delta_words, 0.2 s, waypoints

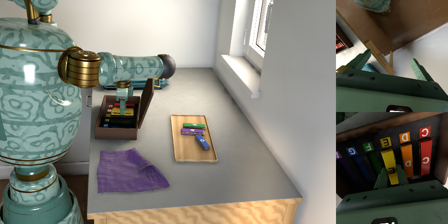R -167 801 1522, 0 100 1, -2 -1 100, 26. L -536 584 1709, 0 100 0, -82 0 57, 110. Base. Camera 1617, 2 47 88, 100 -4 0

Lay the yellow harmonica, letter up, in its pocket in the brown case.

R down 10 close 26 B500500500
